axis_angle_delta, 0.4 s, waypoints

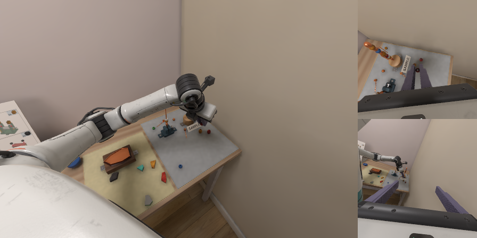R 279 -335 488, 67 66 -34, 74 -62 26, 128. L 563 140 118, 50 -8 -86, -16 -99 0, 15. Base. Head 28 43. Camera 144 38 519, 65 34 -68, 46 -89 0

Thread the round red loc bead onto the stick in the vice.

right position: 0.0 0.0 0.0
left position: -1.9 7.9 5.5; rotation: 0.03 0.00 1.00 6.5; gripper: 1.1
